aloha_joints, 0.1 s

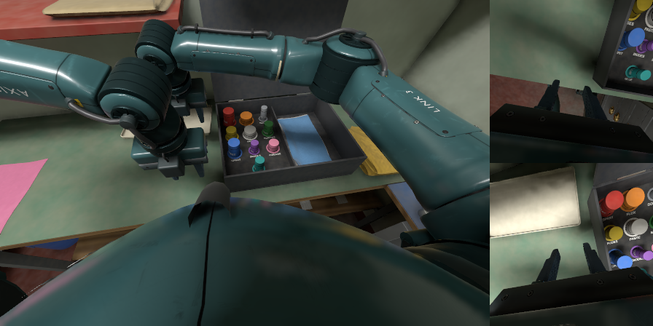R joints 89 -1 -87 77 72 -90 -102, 501 83 128, 29 0 -96, 0 -100 0, 45. L joints 111 32 -106 132 -87 76 -82, 321 84 131, 13 0 -99, 0 -100 0, 45. Torso joints 364. Base. Head -8 55. Camera 101 -10 459, 57 -8 -82, -14 -99 0
[1.939, 0.553, -1.843, 2.304, -1.512, 1.328, -1.429, 0.41, 1.551, -0.015, -1.511, 1.347, 1.253, -1.568, -1.784, 0.41, 0.364, 0.000, 0.000, 0.000, -0.141, 0.959]

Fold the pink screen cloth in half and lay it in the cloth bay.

[1.939, 0.552, -1.842, 2.304, -1.512, 1.328, -1.428, 0.41, 1.551, -0.014, -1.511, 1.348, 1.253, -1.568, -1.784, 0.41, 0.364, -0.002, 0.028, -0.002, -0.143, 0.957]
